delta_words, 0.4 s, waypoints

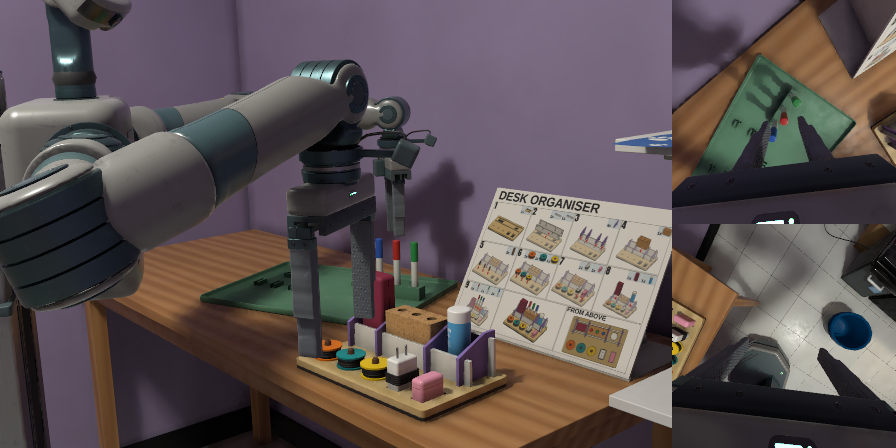R -9 297 893, 0 100 0, -44 0 -90, 128. L 119 385 1827, 1 100 0, 17 0 -99, 51. Base. Camera 1269, -1 20 98, 100 4 0

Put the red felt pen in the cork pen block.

R right 0 L down 47 away 1 close 17 B500500500
